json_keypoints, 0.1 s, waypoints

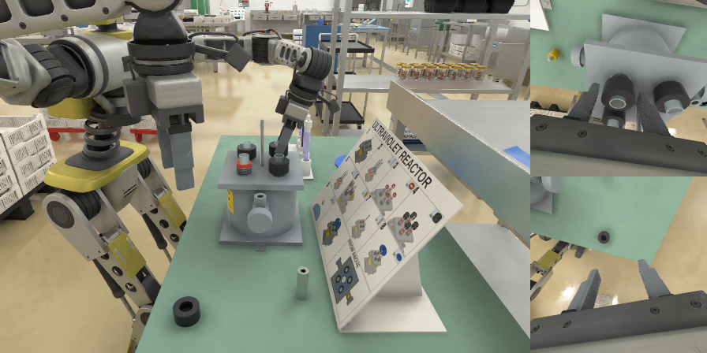R 420 -379 333, 0 0 -100, 71 -71 0, 58. L 448 51 204, -33 -6 -94, 18 -98 0, 57. Base. Camera 641 -725 523, -26 85 -45, 96 29 1
{"right": {"points": [420.5, -379.7, 452.8, 392.7, -352.1, 332.9, 447.8, -406.9, 332.7]}, "left": {"points": [488.4, 58.6, 316.8, 455.5, 13.1, 204.0, 441.3, 88.8, 203.9]}, "base": [0.0, 0.0, 0.000]}

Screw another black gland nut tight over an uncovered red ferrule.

{"right": {"points": [419.7, -380.4, 451.4, 392.1, -352.8, 331.4, 447.7, -407.2, 331.3]}, "left": {"points": [470.9, 84.9, 315.9, 476.7, 29.2, 203.0, 415.8, 76.3, 202.8]}, "base": [-0.4, -0.1, 0.000]}
